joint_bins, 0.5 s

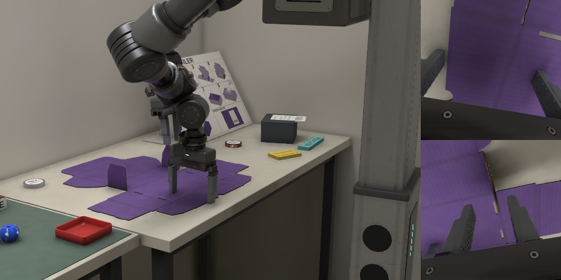R joints 73 10 -115 69 -60 -1 -20, 507 -134 93, -10 1 -99, -16 -99 0, 40. L joints 52 8 -107 84 -62 -36 64, 348 60 13, 2 0 -100, 99 -17 2, 107. Torso joints 944. Base. Camera -333 1409 540, 41 -88 -25, -91 -42 0

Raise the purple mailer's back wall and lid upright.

122 124 125 117 133 129 122 93 128 128 128 128 128 128 128 248 128 128 128 128
